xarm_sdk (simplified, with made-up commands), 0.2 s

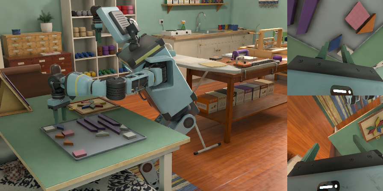R 293 -403 1196, 0 0 -100, 0 100 0, 110. L 618 285 874, 0 0 -100, 75 66 0, 41. Base. Camera 646 1889 1455, -28 -92 -28, -96 29 -1
right.set_servo_cartesian([292.8, -402.8, 1195.9, 180.0, 0.1, -180.0])
right.set_gripper_position(850)
left.set_servo_cartesian([617.7, 285.3, 874.4, 179.9, 0.1, 131.2])
left.set_gripper_position(315)
base.move(0.0, 0.0, 0.0)

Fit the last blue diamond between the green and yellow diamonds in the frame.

left.set_servo_cartesian([617.7, 285.2, 859.4, 179.9, 0.1, 131.2])
